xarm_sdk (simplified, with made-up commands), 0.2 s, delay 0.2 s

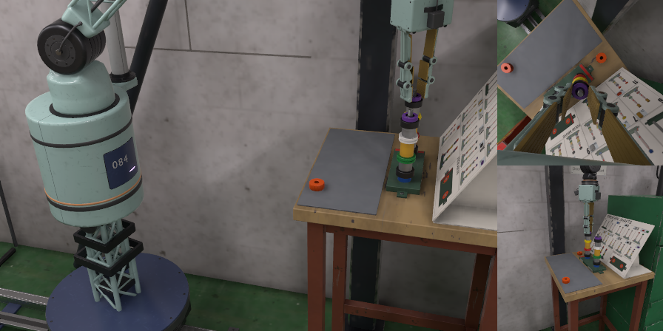R 884 294 1068, 0 0 -100, 57 82 0, 35. Base. Camera 1267 -1086 1653, -47 73 -49, 86 51 -5
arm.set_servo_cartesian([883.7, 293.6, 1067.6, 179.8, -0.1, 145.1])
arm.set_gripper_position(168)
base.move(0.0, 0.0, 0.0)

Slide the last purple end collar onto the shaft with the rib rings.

arm.set_gripper_position(237)
